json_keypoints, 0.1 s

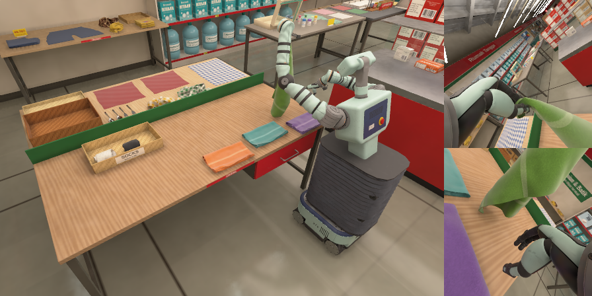R 491 -63 892, 5 2 -100, 92 39 5, 40, tips 12 13 104, 18 66 105, 3 66 105. L 615 107 1267, 24 -30 -92, -58 72 -39, 0, tips 16 -31 105, 18 -43 106, 4 -34 103. Base. Camera -516 1408 1814, 62 -45 -64, -58 -81 0
{"right": {"points": [485.0, -65.8, 1011.4, 463.1, -74.9, 890.0, 518.3, -51.3, 893.1], "thumb": [12.3, 13.0, 104.4], "index": [17.6, 65.5, 105.3], "middle": [3.4, 65.8, 105.0]}, "left": {"points": [585.5, 143.1, 1378.0, 608.9, 114.4, 1263.5, 620.4, 100.1, 1271.2], "thumb": [16.3, -31.3, 105.3], "index": [18.0, -43.2, 105.8], "middle": [4.0, -33.9, 103.3]}, "base": [0.0, 0.0, 0.000]}

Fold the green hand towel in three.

{"right": {"points": [484.5, -66.0, 1011.5, 462.8, -75.0, 890.0, 518.1, -51.5, 893.3], "thumb": [12.4, 13.2, 104.5], "index": [17.6, 65.1, 105.3], "middle": [3.4, 65.4, 105.0]}, "left": {"points": [585.4, 143.0, 1378.3, 608.7, 114.3, 1263.7, 620.3, 99.9, 1271.4], "thumb": [17.0, -65.7, 86.0], "index": [14.9, -19.2, 92.8], "middle": [5.2, -27.2, 98.8]}, "base": [0.1, 0.0, 0.000]}
